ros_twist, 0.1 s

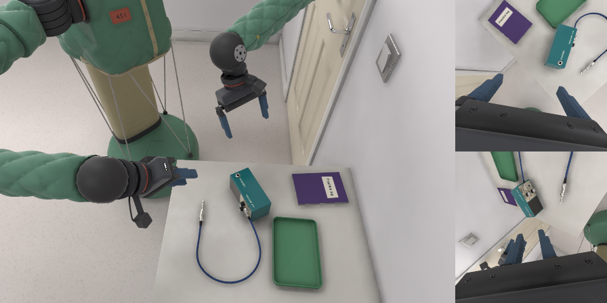R 776 -255 193, 10 76 -64, -45 -54 -71, 30. L 736 -15 174, 35 4 -93, -19 -98 -11, 110. Camera 1129 -456 808, -44 42 -79, 67 74 1

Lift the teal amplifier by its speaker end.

right_twist: {linear: {x: 0.140, y: 0.031, z: -0.019}, angular: {x: 0.58, y: 0.06, z: -0.26}}
right_gripper: {position: 0.030}
left_twist: {linear: {x: 0.090, y: -0.121, z: -0.103}, angular: {x: -0.19, y: 0.01, z: -0.15}}
left_gripper: {position: 0.110}
